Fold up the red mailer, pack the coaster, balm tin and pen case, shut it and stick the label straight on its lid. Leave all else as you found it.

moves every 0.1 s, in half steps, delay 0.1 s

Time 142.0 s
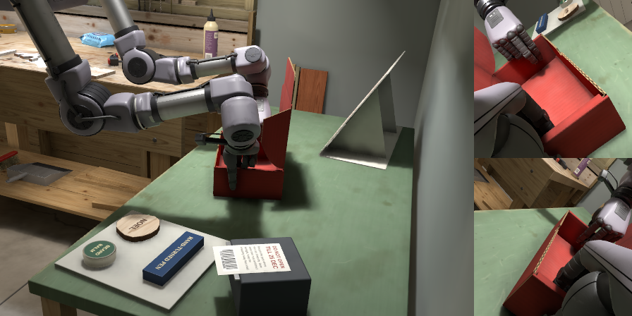C523 R503619500503600508503492600006t515531624i521552625m505551625r488541557l473537559e425576486 L514620557502600503503496600003t514470624i520452623m505452622r488457555l472460552e437572576

Rt505540481i499484492m500482489r500501502l500500497
Rt505540480m500482489r500500501 L484528500495500505500t503476492i499507497m500508496
Rr500500501l500500498 L482520504488500505500t500498500i500501500m500501500
Rl500500498 L484510506482500506500t500501500i500499500m500499500
Rr500499500l500500498 L487500511478500504500
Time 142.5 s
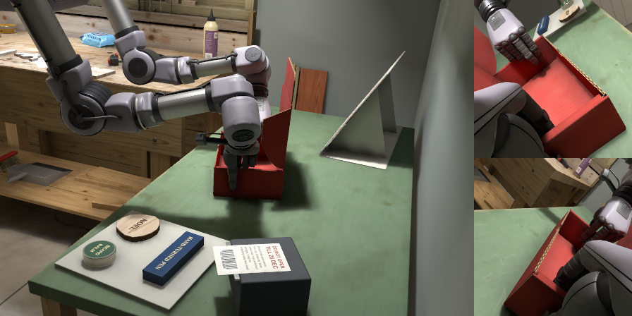C523 R503620500503600507502493600003t515532624i521550624m505550624r488544556l473537556e426576487 L514620557501600499504501600006t513473625i521452623m505452623r488457555l472460552e437573579

L490490514478498504500i500499500m500499500
Rl500501498 L494484513481498503500t501499500i500499500m500499500
L494464513479500503500t501503499i500496499m500497499r500500499
L490434516477500502500t501505500i501487500m500487500r500501502l500501503
Rr500500501l500501499 L486418521475498502500i502483500m500483500r500504505l500501504
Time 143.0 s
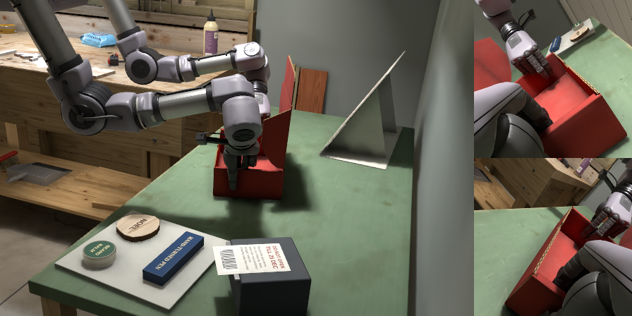C523 R503620499502600506502494600003t514532624i521550624m505550624r488543554l473538553e426576486 L513614558499598481503520598014t514474624i521445624m505445624r488457556l472460552e437574589

L485426527470496502500t501501501i501485500m500485500r500503508l500501505
L487450532470490504500t501494501i500495501m500496501r500501508l500501505
Rl500501499 L492472537471482509500t500491500i500496501m500498501
L497484543473476509500t500491500i500497501m500499501
L498488545477472510500t500493499m500498500l500500501
